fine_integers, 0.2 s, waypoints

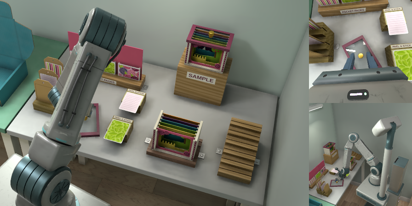R 468 187 64, 57 11 -82, 20 -98 0, 36. Camera -337 -466 1158, 64 30 -71, 48 -87 7
46820,18684,6409,-29235,-2988,-9299,3595

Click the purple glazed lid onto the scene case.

46849,18651,6147,-29192,-3030,-9334,3595
